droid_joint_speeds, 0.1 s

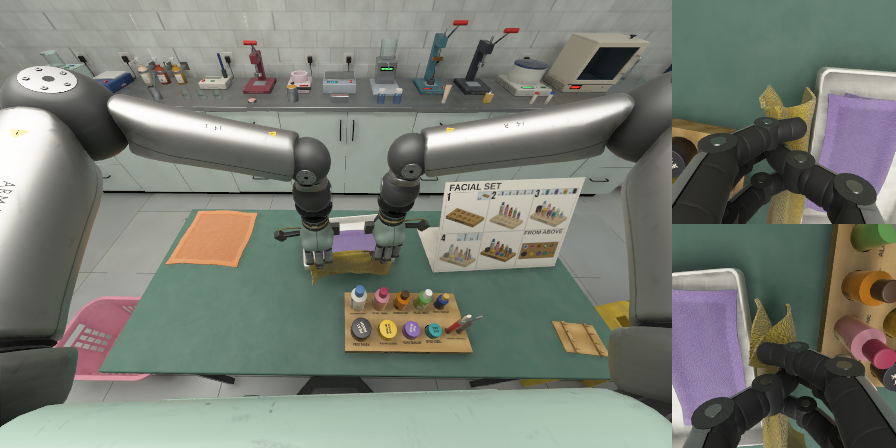R joints 109 30 -117 114 -68 9 -13, 465 -135 158, -2 1 -100, -100 -8 2, 0, tips 0 2 141, 23 -10 139, 0 12 149, -23 -4 143. L joints 106 16 -111 109 -70 10 7, 454 34 161, -1 0 -100, 100 8 -1, 0, tips 0 -4 139, 23 6 140, 0 -15 150, -23 4 142. Torso joints 783. Base. Camera 133 -3 685, 64 -1 -77, -2 -100 0

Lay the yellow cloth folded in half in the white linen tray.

[-0.03, 0.13, -0.08, -0.03, 0.03, -0.05, -0.17, 1.00, 0.000, 0.000, 0.000, 0.000, 0.000, 0.000, 0.000, 0.000, 0.000, 0.000, 0.000, 0.000, -0.10, -0.19, 0.04, -0.20, -0.02, -0.02, 0.01, 1.00, 0.000, 0.000, 0.000, 0.000, 0.000, 0.000, 0.000, 0.000, 0.000, 0.000, 0.000, 0.000, 0.017, 0.000, 0.000, 0.00]
